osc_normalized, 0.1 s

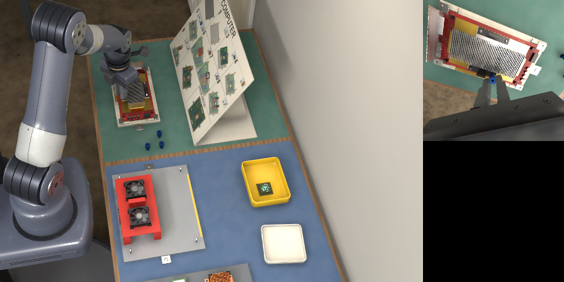R 302 370 878, 0 0 -100, 59 -81 0, 14. Base. Camera 236 -845 2269, 17 57 -80, 98 -21 6

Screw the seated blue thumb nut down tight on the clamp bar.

[0.007, -0.003, 0.000, -0.001, 0.000, 0.331, 0.47, 0.000, 0.000, 0.000]
